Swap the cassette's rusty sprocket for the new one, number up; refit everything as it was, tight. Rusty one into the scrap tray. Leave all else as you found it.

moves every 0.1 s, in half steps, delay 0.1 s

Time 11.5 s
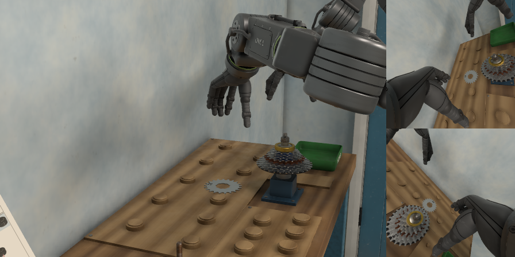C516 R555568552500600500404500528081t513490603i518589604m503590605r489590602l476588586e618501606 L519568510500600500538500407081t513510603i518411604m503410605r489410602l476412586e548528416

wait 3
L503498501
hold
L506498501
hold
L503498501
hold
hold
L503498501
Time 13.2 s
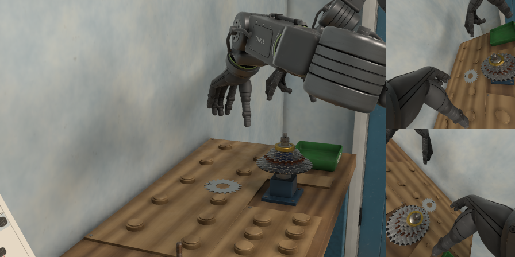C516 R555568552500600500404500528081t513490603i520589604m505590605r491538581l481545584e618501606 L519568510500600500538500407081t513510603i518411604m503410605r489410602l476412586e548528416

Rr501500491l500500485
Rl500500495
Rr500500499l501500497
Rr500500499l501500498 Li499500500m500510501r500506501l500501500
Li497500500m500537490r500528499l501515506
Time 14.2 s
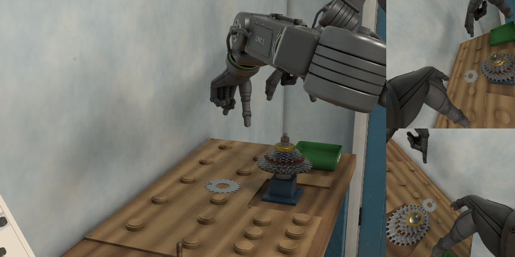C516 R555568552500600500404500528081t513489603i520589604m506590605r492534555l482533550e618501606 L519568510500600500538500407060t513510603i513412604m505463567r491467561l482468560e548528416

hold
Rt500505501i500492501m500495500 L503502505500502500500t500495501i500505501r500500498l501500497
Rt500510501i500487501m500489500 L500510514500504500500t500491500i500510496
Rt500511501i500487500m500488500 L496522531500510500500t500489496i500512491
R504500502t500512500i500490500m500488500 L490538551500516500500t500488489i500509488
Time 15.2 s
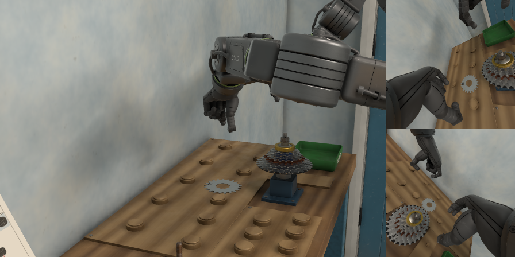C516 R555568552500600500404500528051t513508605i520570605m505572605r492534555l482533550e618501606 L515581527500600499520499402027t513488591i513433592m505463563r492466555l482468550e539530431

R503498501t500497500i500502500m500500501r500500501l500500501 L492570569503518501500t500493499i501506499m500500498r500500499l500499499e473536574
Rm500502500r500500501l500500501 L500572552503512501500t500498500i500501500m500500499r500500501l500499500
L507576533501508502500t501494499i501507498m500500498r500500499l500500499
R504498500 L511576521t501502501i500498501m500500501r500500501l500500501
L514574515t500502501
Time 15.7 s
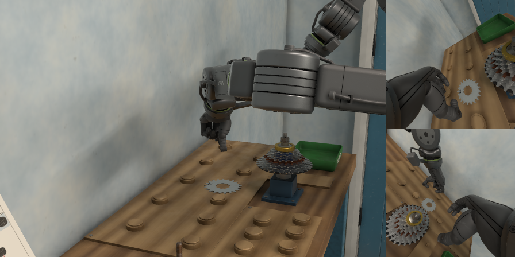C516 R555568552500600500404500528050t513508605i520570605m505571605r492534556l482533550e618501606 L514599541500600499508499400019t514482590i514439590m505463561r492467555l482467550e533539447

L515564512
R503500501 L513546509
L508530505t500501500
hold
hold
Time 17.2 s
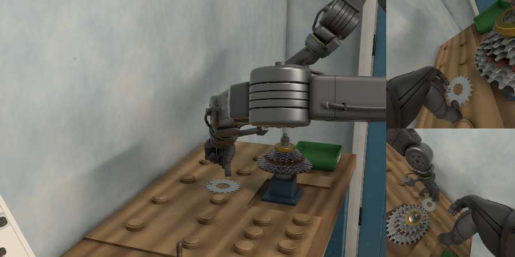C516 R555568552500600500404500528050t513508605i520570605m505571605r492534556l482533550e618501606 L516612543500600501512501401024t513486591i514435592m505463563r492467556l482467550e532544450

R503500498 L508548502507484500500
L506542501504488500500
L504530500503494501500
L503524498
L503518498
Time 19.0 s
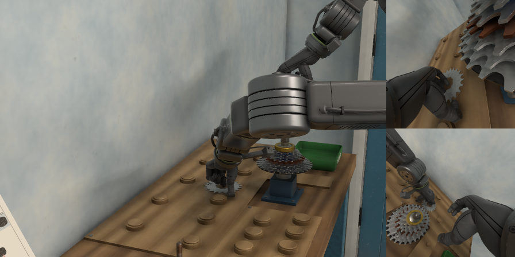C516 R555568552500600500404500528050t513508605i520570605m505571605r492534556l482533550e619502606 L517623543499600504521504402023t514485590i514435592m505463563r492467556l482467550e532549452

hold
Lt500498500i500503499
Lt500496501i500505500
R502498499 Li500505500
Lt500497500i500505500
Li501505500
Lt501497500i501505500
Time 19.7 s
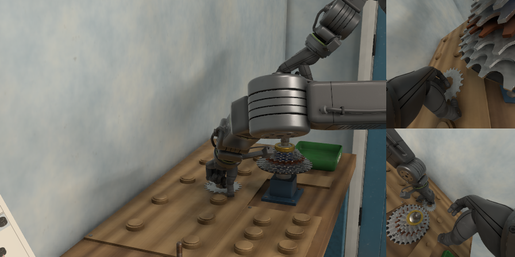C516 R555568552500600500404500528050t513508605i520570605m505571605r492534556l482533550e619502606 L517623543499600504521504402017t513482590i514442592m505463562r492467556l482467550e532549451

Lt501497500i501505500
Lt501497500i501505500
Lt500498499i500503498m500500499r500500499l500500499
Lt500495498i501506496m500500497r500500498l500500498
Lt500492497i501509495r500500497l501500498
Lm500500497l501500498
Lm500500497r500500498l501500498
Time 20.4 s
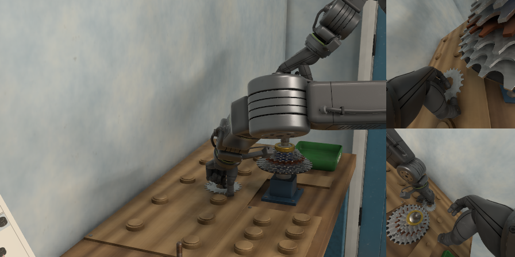C516 R555568552500600500404500528050t513508605i520570605m505571605r492534556l482533550e619502606 L517623543499600504521504402014t514480591i514444592m505463560r492467553l482467549e532549451

Lr500500498
Lm501500497r500500498l500500498
hold
Lm500500498r500500498l500500498
L503498501m500500498r500500498
L503492501
L503482501t500495498i501509496m500499498r500499498l500499498
L502470499498500501500t500497498i501506497
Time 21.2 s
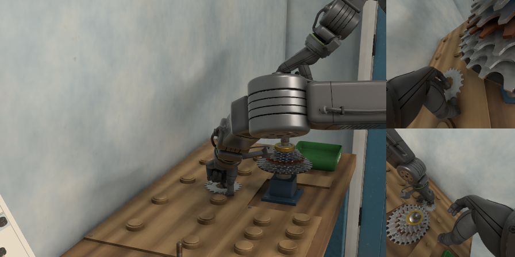C516 R555568552500600500404500528050t513508605i520570605m505571605r492534556l482533550e619502606 L517623543499600504521504402014t514480591i514444592m506463554r492467549l482467545e532548451

L501456497497500499500t500498499i501505498l500499499
L495446496494502499500m500500501r500498500e502468499
L478448488494506499500t500497498i501506497
L458456479494510499500t500496498i501507497
L438474466497516499500i501508497m500500499r499499499
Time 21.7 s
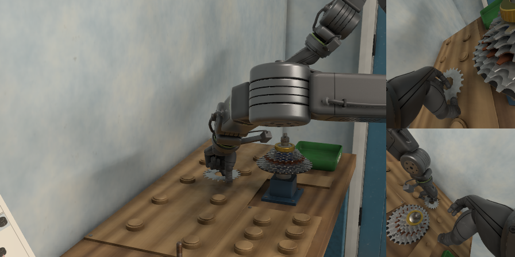C516 R555568552500600500404500528050t513508605i520570605m505571605r492534556l482533550e618501606 L514613542500600501519501402014t514480591i514444592m505462554r492464548l482465543e532543449

L421486458497522499500t500495497
L412494452500524500500t501493498i501507498
L407496450500524500500t501493498i501505498
L423496457501520502500t501499502i500501503m500501510r500502508l501502507
L455498474t500500502i500501503
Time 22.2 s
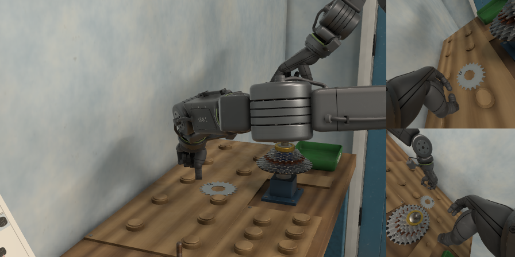C516 R555568552500600500404500528050t513508605i520570605m505571605r492534556l482533550e618501606 L498610533501600500505500400001t514472588i516454588m505462553r491464547l482465543e532550447

L485498491499506503500t500499502i500502502
Lt500496501i500504500
Lt500495500
L503498501500500500500t500499500i500498500
L506498501500504500500t500506500i499489500
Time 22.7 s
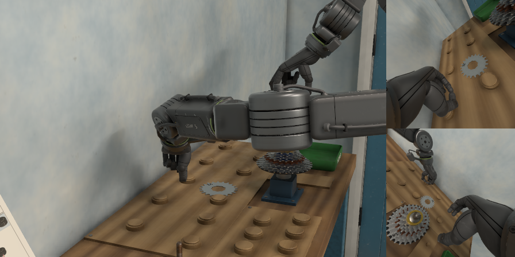C516 R555568552500600500404500528050t513508605i520570605m505571605r492534556l482533550e618501606 L492610530500600500499500400000t515468590i516457591m505463563r491466555l482467550e532553448

L510498505500510500500t499512500i498485500
L521498510500520500500t499516500i498483500
L530498517500528500500t499511500
L537496521500536500500t499507500i499494500
L539494525500542500500
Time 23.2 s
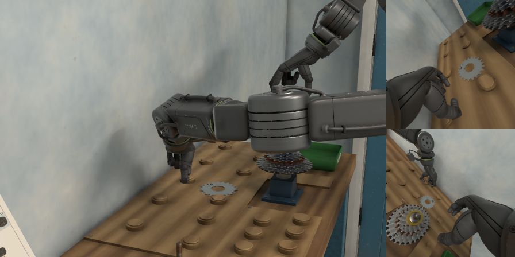C516 R555568552500600500404500528050t513508605i520570605m505571605r492534556l482533550e618501606 L495610532500600500489500401020t514483590i514438591m505463563r491466555l482467550e532554449

L542496525500544500500t500501500
L542496525500544500500
L541496524500542500500
L540496522500540500500e500502538
L533496519500534500500e501500535
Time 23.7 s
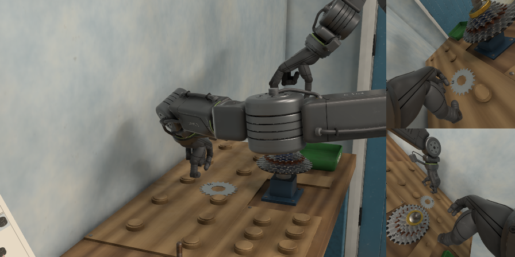C516 R555568552500600500404500528050t513508605i520570605m505571605r492534556l482533550e618501606 L503609537500600500457500410023t513486590i513436592m505463563r491466555l482467550e532556456

L526496514500526500500e500500531
L517498508e500500519
L508500502500506500500
hold
hold
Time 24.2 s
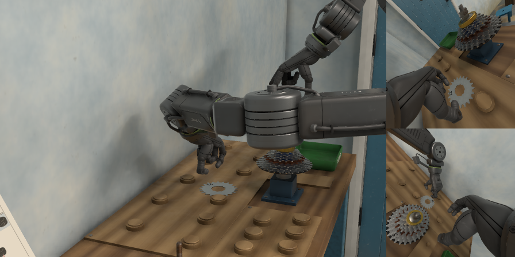C516 R555568552500600500404500528050t513508605i520570605m505571605r492534556l482533550e618501606 L508609540500600500442500419023t514486590i513436592m505463563r491466555l482467550e532556461

hold
hold
L502508499502500499500
L502520499
L502538499503500498500
L502550496505500497500
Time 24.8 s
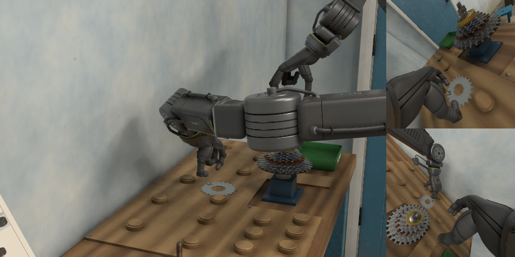C516 R555568552500600500404500528050t513508605i520570605m505571605r492534556l482533550e618501606 L508611540500600501441501419023t514486590i513436592m505463563r491466555l482467550e532557461

L502550496505500497500
L502542499
L502530499502500499500
L502522499
L502516499
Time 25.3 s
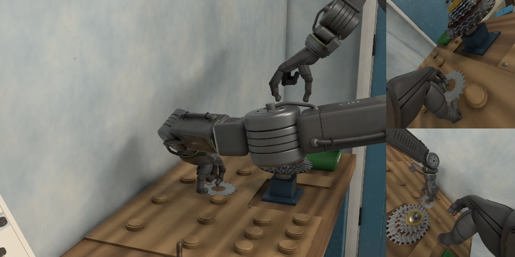C516 R555568552500600500404500528050t513508605i520570605m505571605r492534556l482533550e618501606 L508621540503600504441504419023t514486590i513436592m505463563r491466555l482467550e533563462

L502512499
L502506499
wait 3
L502502499
hold
hold
Lt500498501i500503500
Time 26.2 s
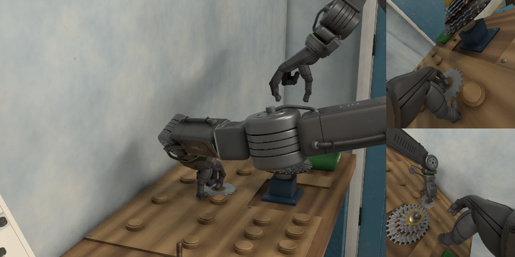C516 R555568552500600500404500528050t513508605i520570605m505571605r492534556l482533550e618501606 L508623540502600504441504419023t513485590i513436592m505463563r491466555l482467550e533565463

Lt501496501i501505500
Li501505500
Li501505500
Lt500497500i500505500
Lt500497500i500505500
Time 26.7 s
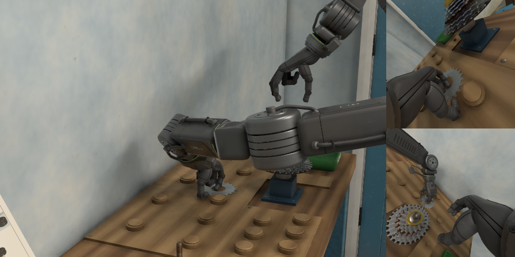C516 R555568552500600500404500528050t513508605i520570605m505571605r492534556l482533550e618501606 L508623540502600503441504419017t514483590i514442592m505463563r491466555l482467550e533565463

Lt500496500i500505500
Li500501500
Lt500499500i500502499
Lt500496499i501505498m500500498r500500499l500499499
Lt501493498i502509496m500500497r500500498l500500498
hold
Lt501493497i502510495m500500497r500500498l501500498
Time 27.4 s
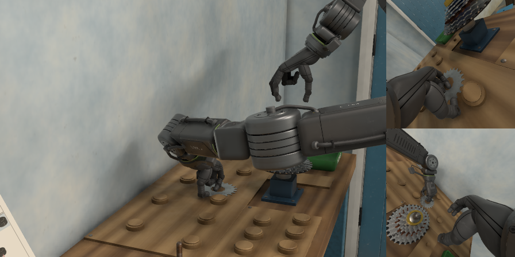C516 R555568552500600500404500528050t513508605i520570605m505571605r492534556l482533550e618501606 L508623540502600504441504419013t514480591i515445592m505463561r491466554l482467549e533565463

Lr500500498l501500498
Lt500493497m500500497r500500498
Lr500500498l500500498
hold
Lm500500498r500500498l500500498
hold
L504500500m500500498r500499498l500499498
L504496500
L504490500m500499498r500499498
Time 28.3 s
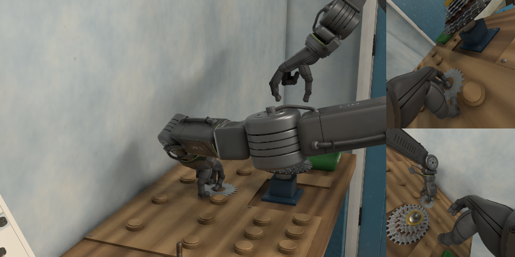C516 R555568552500600500404500528050t513508605i520570605m505571605r492534556l482533550e618501606 L508623540502600503441504419013t514479591i515445592m506463554r491465549l482467544e533565463

L502482499
L502472499498500501500
L502466499497498502500e497476499
L499462498497496502500e496470500
L494460494497492502500
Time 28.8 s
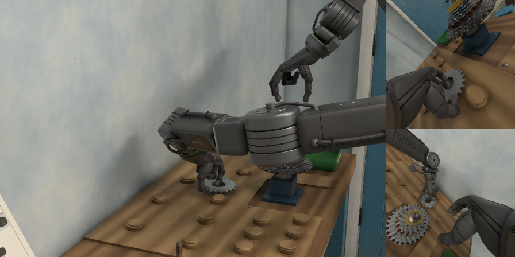C516 R555568552500600500404500528050t513508605i520570605m505571605r492534556l482533550e618501606 L508619540502600502442503419013t514479591i515445592m506462553r492465547l482466543e533562462

L485466488497484502500
L478474483497476502500
L466484477498468501500
L462488474500462500500
L458492472500458500500
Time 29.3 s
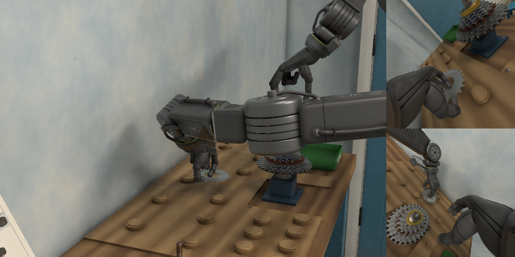C516 R555568552500600500404500528050t513508605i520570605m505571605r492534556l482533550e618501606 L504613537500600500453500412013t514479591i515445592m506462553r492465547l482466543e532557458

L457494470500458500500
L457494470501458502500
L457494470501458502500
L458494472501458502500e499488479
L457494470500458500500e502482480
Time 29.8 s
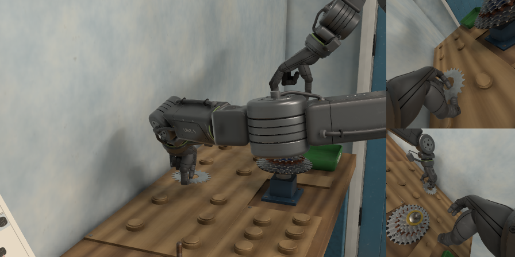C516 R555568552500600500404500528050t513508605i520570605m505571605r492534556l482533550e618501606 L493612530500600500488500401013t514479591i515445592m506462553r492465547l482466543e532555449

L458494472500460500500
L458496472500460500500
L463500476500464500500
L470506479499470503500
L480514484499478503500
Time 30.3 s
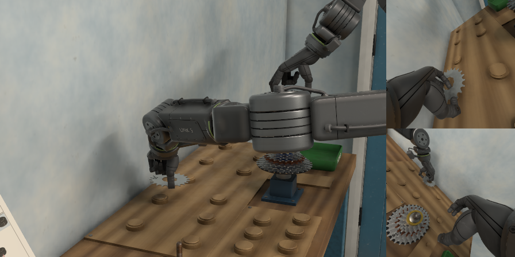C516 R555568552500600500404500528050t513508605i520570605m505571605r492534556l482533550e618501606 L484611525501600500515500401013t514479591i515445592m506462553r492465547l482466543e532553446

L489518490
L498518497500494500500
L500516500
hold
hold
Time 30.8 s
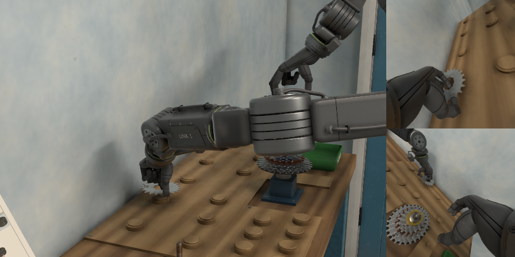C516 R555568552500600500404500528050t513508605i520570605m505571605r492534556l482533550e618501606 L481615523500600500526500403013t514479591i515445592m506462553r492465547l482466543e533554446

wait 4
L504496500
hold
hold
Lt502493497i501510496r500499499l500499500
hold
hold
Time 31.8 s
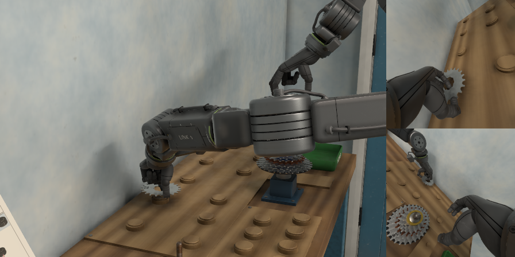C516 R555568552500600500404500528050t513508605i520570605m505571605r492534556l482533550e618501606 L481615523500600500526500403013t514479591i515445592m506462553r492465547l482466543e533554446

L499502503492500498500
L499506506483500496500
L497510507481500496500
L499510506483500496500
L500510500
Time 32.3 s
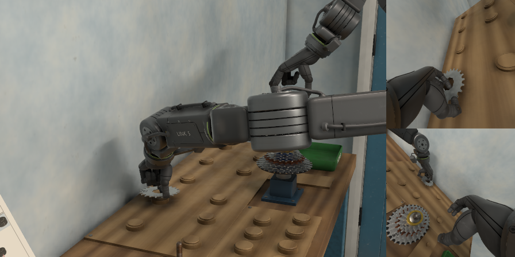C516 R555568552500600500404500528050t513508605i520570605m505571605r492534556l482533550e618501606 L480617523502600493526492404013t516479591i515445593m506462553r492464547l482465543e532553450

L501508497
L504504495t499493496
L504500495
L507500496
L507500496503500501500
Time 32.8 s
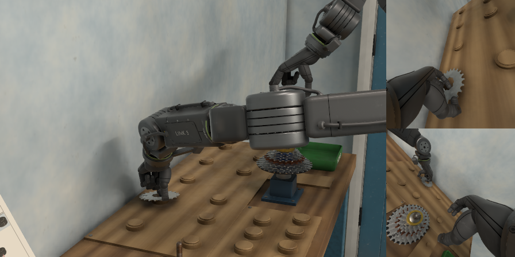C516 R555568552500600500404500528050t513508605i520570605m505571605r492534556l482533550e618501606 L480619523503599489525488404013t515479591i515444593m506462553r492464547l482465543e532554452

L507502496506500501500
L504502495509500504500
L504502495512500504500
L501502494512500504500
hold
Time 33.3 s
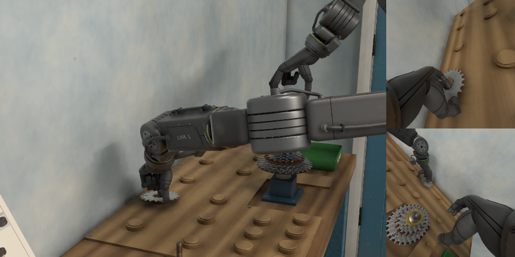C516 R555568552500600500404500528050t513508605i520570605m505571605r492534556l482533550e618501606 L480619523501600494526493404013t515478591i515444593m506462553r492464547l482465543e532555449

hold
hold
Lt500496498i501508496
Lt500499499i500503499
Lt500501500i500499500
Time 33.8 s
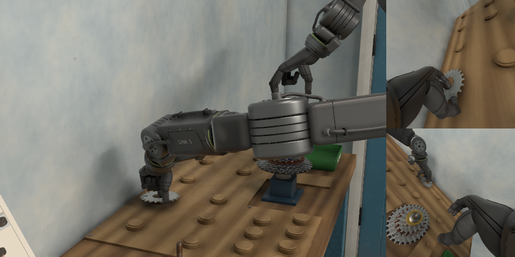C516 R555568552500600500404500528050t513508605i520570605m505571605r492534556l482533550e618501606 L480619523500600497526497403013t515478591i515444593m506462553r492464547l482465543e532556448

Lt500502500i500499500
Lt500503500i500498500
Lt499504500i499495499m500501503r500501503l500500501
L503500501t499502500i499496499m500500505l501502505
Li499498499m500500505r500502506l500501503
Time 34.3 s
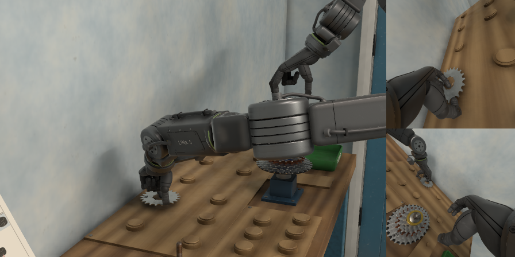C516 R555568552500600500404500528050t513508605i520570605m505571605r492534556l482533550e618501606 L480620522500600497526497403017t514481590i515441593m506463554r492464547l481465543e532556448

L503498501m500500505
L503492501503500501500m500501504r500500503l500500501
L504482500m500501503r500500502
L503468498506500501500m500500502r500500502e501484490
L503458498l500500501
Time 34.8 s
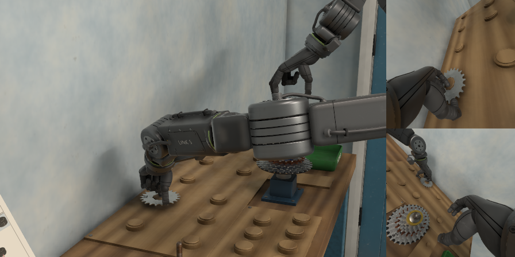C516 R555568552500600500404500528050t513508605i520570605m505571605r492534556l482533550e618501606 L480619522500600498526498403018t514482590i514439592m506464561r492466554l482467547e533556447

L502454499r500500501l500500501
L503456501l500500501
L503470501l501500502
hold
hold
